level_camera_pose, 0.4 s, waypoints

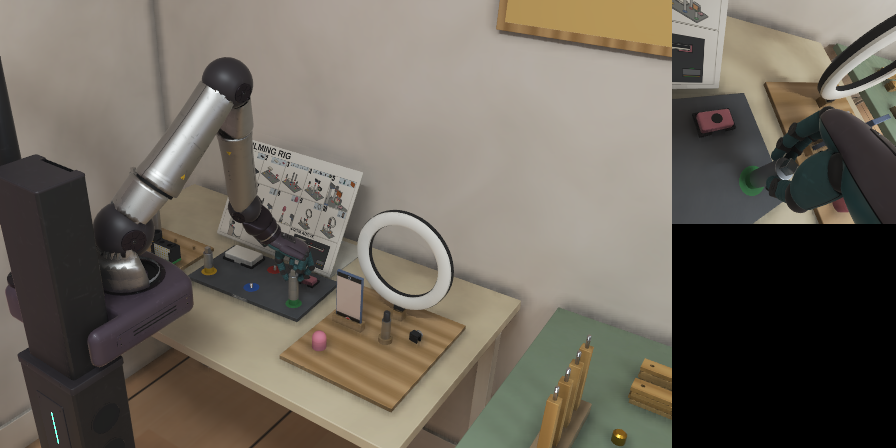R -87 944 1483, 0 100 1, 99 0 14, 17, tips 16 29 124, 23 60 125, 6 62 125, -10 42 56, -22 42 51. Base. Camera 1781, 1 47 88, 100 -2 0
R478736621500600501599500514017t500500500i500500500m500500500r500500500l500500500 B500500500

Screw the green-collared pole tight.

R478736620500600499580500440002t501521493i499493498m499493497
